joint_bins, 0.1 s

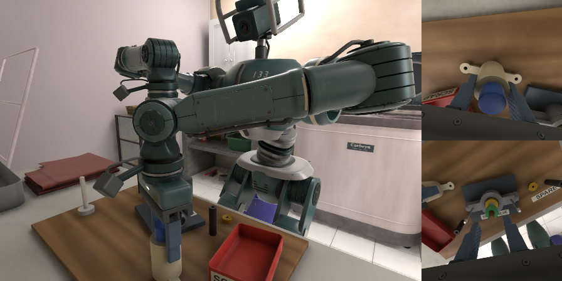R joints 107 13 -96 93 -73 87 -89, 423 8 982, 0 0 -100, -22 -98 0, 37. L joints 96 30 -105 83 -83 79 -142, 526 149 870, 0 -1 -100, -22 -97 1, 49. Torso joints 336. Base. Camera 714 437 1125, -70 -68 -23, -70 72 0

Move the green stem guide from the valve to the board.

128 128 128 127 128 128 128 86 127 128 128 127 128 128 127 91 128 128 128 128
